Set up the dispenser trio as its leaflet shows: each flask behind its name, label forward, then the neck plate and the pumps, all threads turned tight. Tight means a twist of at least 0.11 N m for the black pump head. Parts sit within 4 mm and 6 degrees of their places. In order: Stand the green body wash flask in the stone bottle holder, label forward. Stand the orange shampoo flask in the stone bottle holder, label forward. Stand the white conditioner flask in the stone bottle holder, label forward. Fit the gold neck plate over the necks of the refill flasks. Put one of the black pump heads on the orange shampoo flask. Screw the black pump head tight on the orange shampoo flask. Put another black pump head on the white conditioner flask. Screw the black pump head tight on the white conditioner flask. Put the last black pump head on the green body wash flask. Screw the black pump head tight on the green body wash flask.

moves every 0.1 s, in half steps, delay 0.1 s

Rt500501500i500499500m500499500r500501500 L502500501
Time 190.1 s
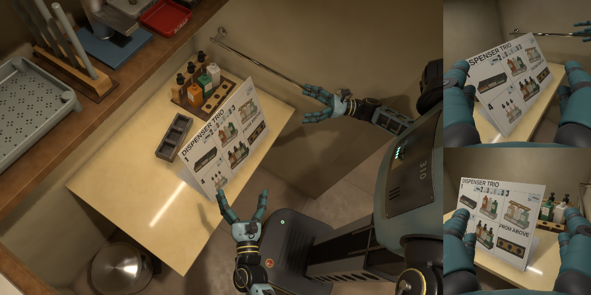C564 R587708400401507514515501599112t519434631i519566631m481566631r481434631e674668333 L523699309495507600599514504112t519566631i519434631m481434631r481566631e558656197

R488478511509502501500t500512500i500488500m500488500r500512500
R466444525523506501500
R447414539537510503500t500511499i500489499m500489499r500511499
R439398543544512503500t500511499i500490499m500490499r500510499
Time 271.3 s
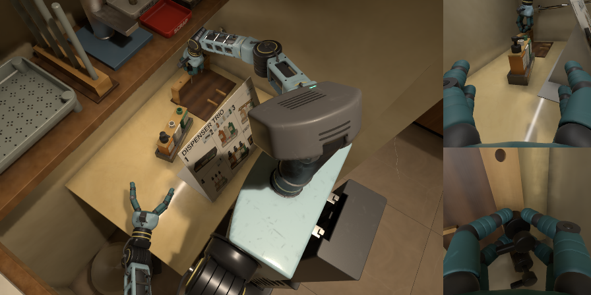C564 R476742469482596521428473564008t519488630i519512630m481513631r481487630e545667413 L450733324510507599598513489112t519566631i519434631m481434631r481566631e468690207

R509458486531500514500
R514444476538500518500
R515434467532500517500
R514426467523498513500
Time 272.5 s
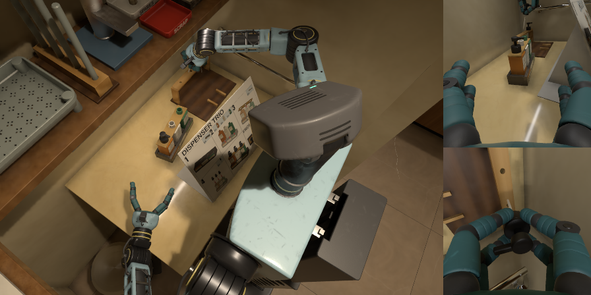C564 R479716453471586543432450554006t519489629i519511630m481512630r481487630e570657418 L450733324510507599598514489112t519566631i519434631m481434631r481566631e468690207

R480482354495498496500
R485470354496496494500
R484462355495494491500
R480462356495492487500
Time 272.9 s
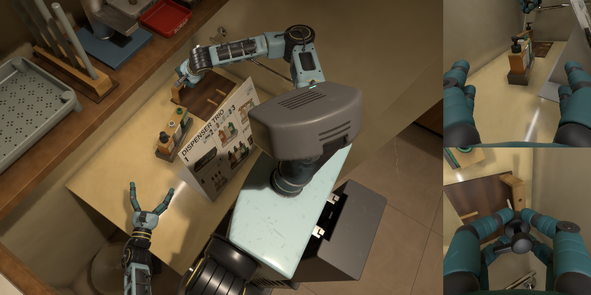C564 R476713430472587542431452554006t519489629i519511630m481512630r481487630e566657418 L450733324510507599598513489112t519566631i519434631m481434631r481566631e468690207

R470472358491488481500e407492491
R458488359488482474500
R450502366485478471500
R451520375484478473500
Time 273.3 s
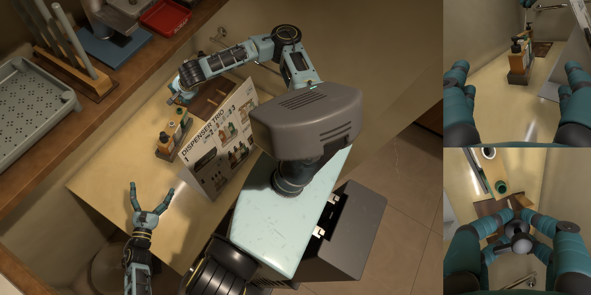C564 R471709407477590537424460551006t519489629i519511630m481512630r481487630e554656417 L450733324510507599598513489112t519566631i519434631m481434631r481566631e468690207

R460524402488482479500
R479520437
hold
hold
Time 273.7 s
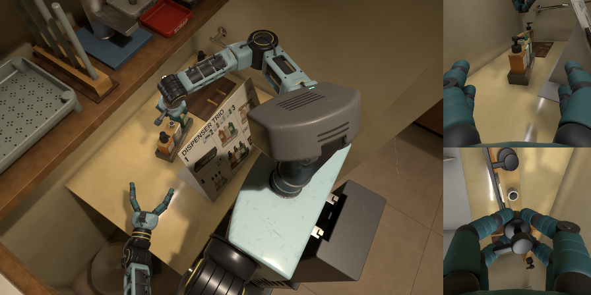C564 R464712389486595529414474545006t519489629i519511630m481512630r481487630e538658412 L450733323510507599599513489112t519566631i519434631m481434631r481566631e468690207

R503500499
hold
hold
R497498501501502503500
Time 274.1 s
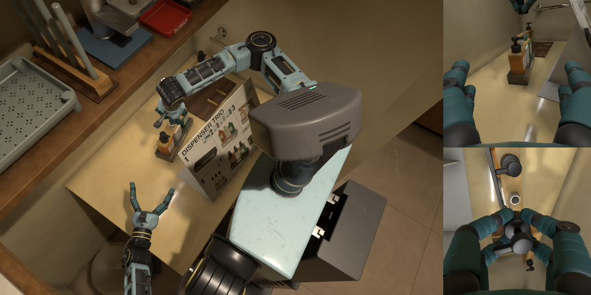C564 R464712388486595528414474544006t519489629i519511630m481512630r481487630e537658412 L450733324510507599598513489112t519566631i519434631m481434631r481566631e468690207

R494498504503504504500
R490498506503504504500
R489498508503504504500
R491504509503504504500
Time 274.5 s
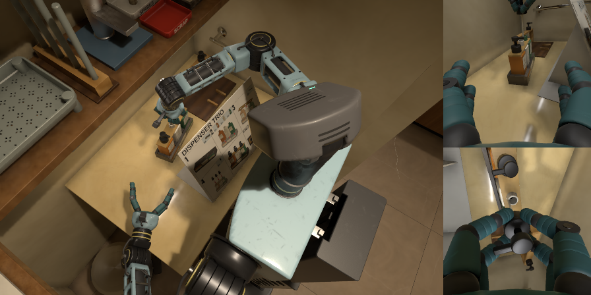C564 R463712389485595529415473545006t519489629i519511630m481512630r481487630e537658412 L450733324510507599598513489112t519566631i519434631m481434631r481566631e468690207

R494514508503504504500
R498530510501502503500
R499542511497500501500
R500536509497500501500
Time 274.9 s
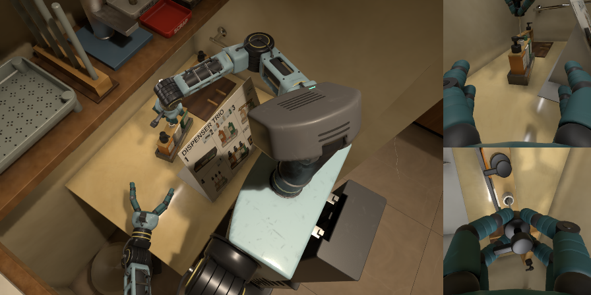C564 R461714390485594531416471547006t519489629i519511630m481512630r481487630e536659411 L450733324510507599598513489112t519566631i519434631m481434631r481566631e468690207

hold
hold
hold
hold
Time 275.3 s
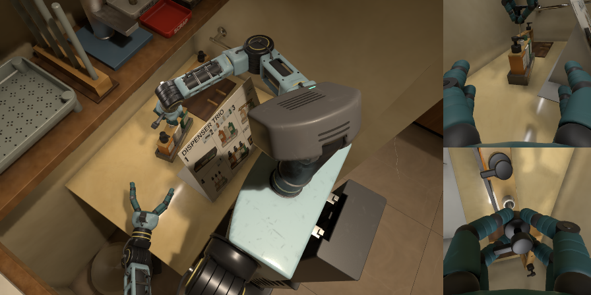C564 R461719391485594529416472547006t519489629i519511630m481512630r481487630e537661411 L450733324510507599598513489112t519566631i519434631m481434631r481566631e468690207

R502518510492502498500
R501538521482504496500
R501564525476504495500e514520502
R501576522475502497500e513526500
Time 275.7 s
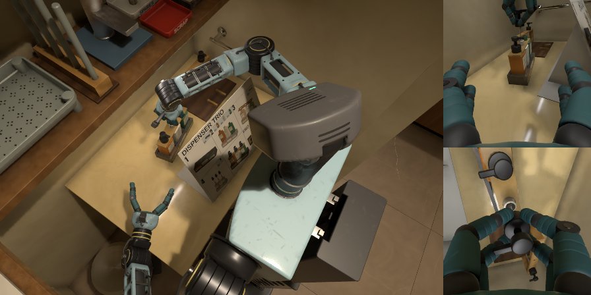C564 R461723393486596525417476549006t519489629i519511630m481512630r481487630e538662411 L450733323510507599598513489112t519566631i519434631m481434631r481566631e468690207

R500572513483500499500e506524496
R502562505
R502546501
R503534499
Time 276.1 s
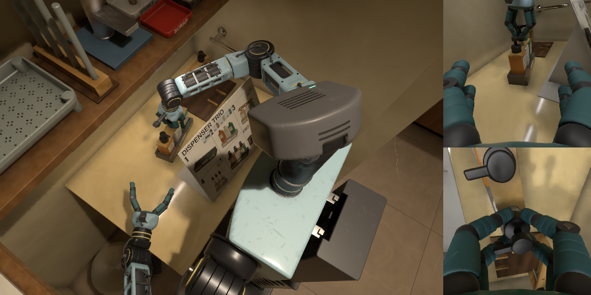C564 R461734395488598515416482552006t519489629i519511630m481512630r481487630e539666411 L450733324510507599598513489112t519566631i519434631m481434631r481566631e468690207

R503520499
hold
hold
hold
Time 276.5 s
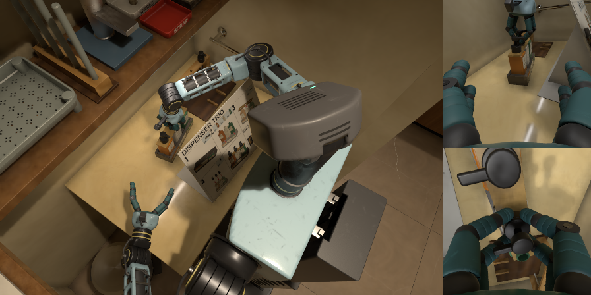C564 R461738395488598515416481552006t519489629i519511630m481512630r481487630e539668410 L450733324510507599598513489112t519566631i519434631m481434631r481566631e468690207

R502502501500506500500
R502502501500514500500
R502500501500528500500
R502500501500538500500
R501500498500544500500
